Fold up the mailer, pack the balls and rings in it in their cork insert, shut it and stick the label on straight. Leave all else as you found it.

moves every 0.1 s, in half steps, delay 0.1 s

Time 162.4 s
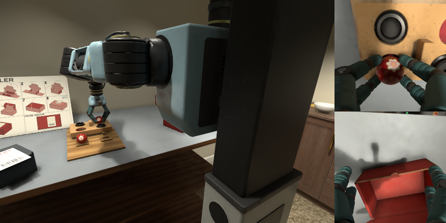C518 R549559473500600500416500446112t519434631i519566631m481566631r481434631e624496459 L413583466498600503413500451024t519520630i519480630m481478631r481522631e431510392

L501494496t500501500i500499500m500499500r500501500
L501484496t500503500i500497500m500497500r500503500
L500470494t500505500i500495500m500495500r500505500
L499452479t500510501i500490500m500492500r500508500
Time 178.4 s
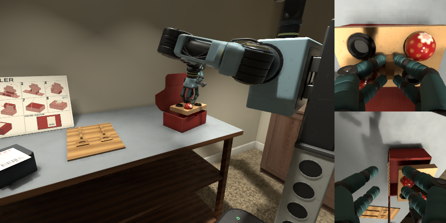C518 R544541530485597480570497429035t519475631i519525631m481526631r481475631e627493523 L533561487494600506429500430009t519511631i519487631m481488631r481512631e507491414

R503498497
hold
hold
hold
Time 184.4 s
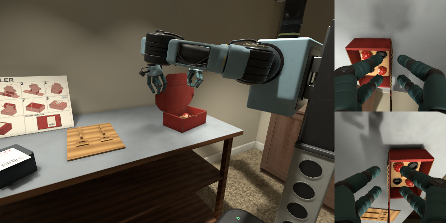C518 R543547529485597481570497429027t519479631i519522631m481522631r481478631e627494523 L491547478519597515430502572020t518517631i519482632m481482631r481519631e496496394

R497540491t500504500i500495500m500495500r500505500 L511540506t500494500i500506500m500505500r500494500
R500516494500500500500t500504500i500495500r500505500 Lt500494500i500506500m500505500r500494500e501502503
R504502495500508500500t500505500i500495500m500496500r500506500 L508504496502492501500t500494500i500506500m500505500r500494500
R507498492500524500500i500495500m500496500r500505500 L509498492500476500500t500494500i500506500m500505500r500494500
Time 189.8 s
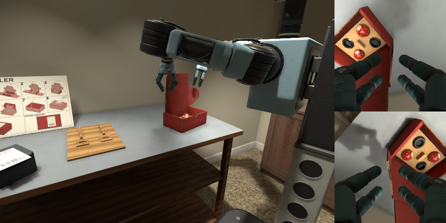C518 R548541518477597502486499401025t519479631i519521631m481521631r481479631e637487523 L501541473499597523401501489025t518521631i519479631m481480631r481521631e495490384

R480426470509460492500e459464482 L463502503498496461500
R471402459512446489500t500505500i500496500m500494500r500505500e445454474 L448504504498494449500t500496500i500505500r500495500
R466400455513444487500t500505500i500494500m500494500r500505500 L446508503498494447500t500496500i500505500m500504500r500495500
R456408456513444487500t500505500i500494500m500494500r500505500 L454518506498494447500t500496500i500505500m500504500r500495500
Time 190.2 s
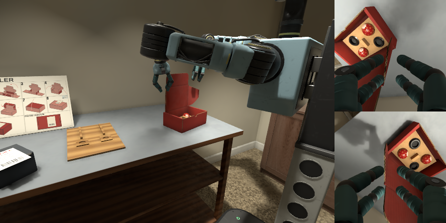C518 R545530515481598502505503400017t519484631i519517631m481516631r481483631e632482521 L496541474516596521403519487018t518517631i519483631m481483631r481517631e494493386

R442420458510442489500t500505500m500494500r500505500 L463530509497492446500t500496500i500505500r500495500
R422448462510442489500t500505500i500495500m500494500r500505500 L480542510497492446500t500496500i500505500m500504500r500495500
R406476467512444489500t500505500i500494500m500494500r500505500 L492548510497492446500t500496500i500505500m500504500r500495500
R397500473514444490500t500505500i500494500m500494500r500505500 L503550509498492447500t500496500i500505500r500495500
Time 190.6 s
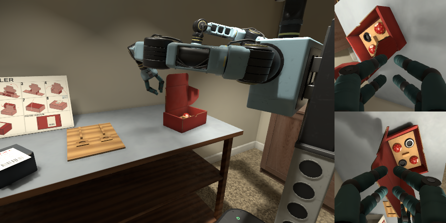C518 R535516507488599503541508409006t519490631i519512631m481510631r481489631e617476513 L490545475547586521416551482008t518512631i519489631m481487631r481511631e495501394

R404510477513448492500t500505500i500494500r500505500 L508548509498494449500t500496500i500505500m500504500r500495500
R438512484508464494500t500502499i500496498m500496498r500503498 L509534505499496466500t500496500i500505500m500504500r500495500
R473508493505482497500t500509496i500486493m500486493r500514494 Lt500496500r500497500
Rt500504498i500493497m500493497r500507497 Lt500496500m500504501
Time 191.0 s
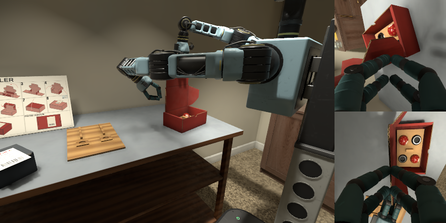C518 R518516503493600506568509427000t519494631i519507632m481506632r481492632e597478498 L490554477571567522436574479000t518508631i519494631m481491631r481506631e499510405

Rr500506498 Lm500504500
L505498497500498500500t500497499i500506498m500503499r500495498
Ri500495498r500505498 Lt500496498i500508496m500505497r500493497
Rt500503499 L503498499500500500500i500508497
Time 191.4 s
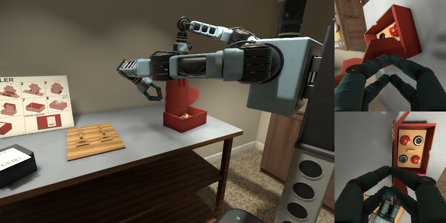C518 R517517503493600507569510429000t519494631i519507631m481505631r481493631e596478497 L491554477571567522437575478000t518506632i519493632m481492632r481506632e500511405

Rm500495498
Li500507497m500505498
hold
Rr500505498 Li500506497
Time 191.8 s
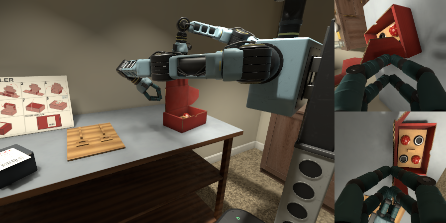C518 R517517503493599507569510429000t519494631i519507631m481505631r481493631e596478497 L490554477571566522437575478000t518506631i519494632m481492631r481505631e500511406

hold
Rt500502499
R506500500r500504498 L507498498t500497498
Ri500496498 Lr500495497
Li500505497
Lm500504498r500495498
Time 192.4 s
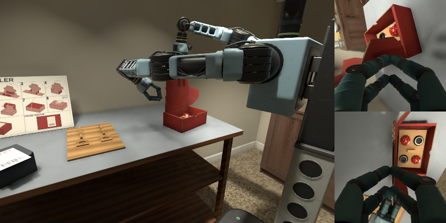C518 R517517503493599507569510429000t519494631i519506631m481505631r481493631e597478498 L491554477571566522437575478000t518507631i519494632m481492631r481505631e500511405

Rm500496498 Lt500497499
Ri500496498
R505506497 Lr500495498
R509522492501502503500r500504498 Lr500496498
R511528491 Lt500498499
R511524491
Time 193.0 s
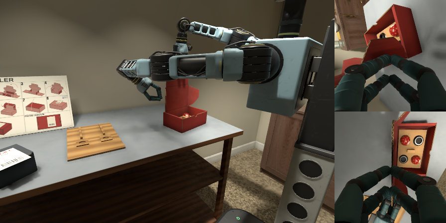C518 R518518503493599508569510428000t519494631i519507631m481505631r481493631e597479499 L491554477571566522437575478000t518507631i519494631m481492631r481505631e500511405

R514514488501500503500m500496498 Li500504498
R521508480504500506500
R531506468508500507500t500502499
R540512461510500509500t500509495i500485492m500485491r500515492 Lm500504498
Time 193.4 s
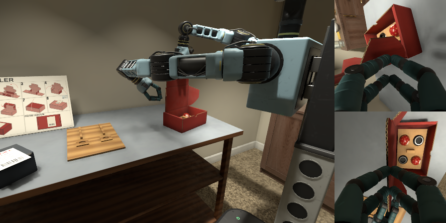C518 R520522501491599509568513428000t519494631i519507631m481505631r481492631e601479502 L491554477571566522437575478000t518507631i519494631m481492631r481505631e500511405

R543516457510500509500t500516491i500474484m500475484r500525485
R543522457511500512500t500519489i500470480m500471480r500529481
R538526462511500512500r500529481 L503500499
R531528470511500512500m500471480
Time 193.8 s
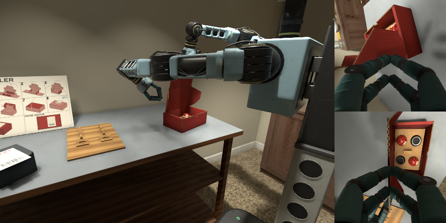C518 R526523493484597517567523429000t519496629i519506630m481504630r481494630e608476507 L491554477571566522437575478000t518507631i519494631m481492631r481505631e500511405

R523532480510500509500t499515492i500474484m500475484r500524485
R515536486510500509500t499511495i500480489m500480489r500519490
R509542492510500509500t499510496i500480490m500481490r500519491
R505542497510500509500t500508497i500483492m500484492r500515493e505500504 Lt500498499m500503499r500497498
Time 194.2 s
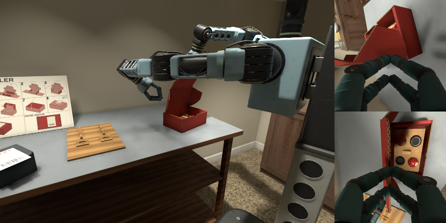C518 R531527488477594524565533432000t519497629i519506631m481504630r481494630e612474509 L491554477571566522437575479000t518507631i519494631m481492631r481505631e500511406

R505538497510500509500t500505499i500489495m500489495r500510496e504500501
R505534497509500511500t500504499i500491496m500491496r500508497e502500501
R503534499509500511500 Lm500503498
R499534502510500509500
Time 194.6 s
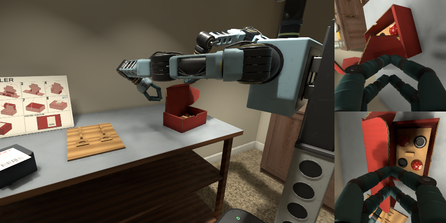C518 R531534488472591530563541434000t519495630i519507631m481505631r481494631e613474510 L491554477571566522437575478000t518507631i519494631m481492631r481505631e500511405

R498534506510500509500i500490496
R498534506508500509500
R499530504508500507500
R499524502506500506500 Lt500499499
